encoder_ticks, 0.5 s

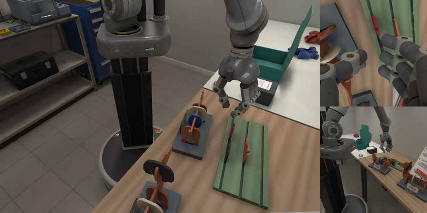R joints -45 26 0 120 -9 31 -2, 409 349 1041, 10 9 -99, 75 64 13, 20, tips 0 -23 176, 30 20 178, 0 21 178, -30 20 178. Torso joints 903. Base. Camera 866 41 1465, -74 10 -66, 13 99 1
1536,2344,2050,3412,1945,2400,2023,20,0,-23,176,30,20,178,0,21,178,-30,20,178,903,0,0,2048

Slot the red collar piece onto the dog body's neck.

1573,2447,2111,3365,1918,2339,1893,20,0,-23,176,30,20,178,0,21,178,-30,20,178,903,0,0,2048
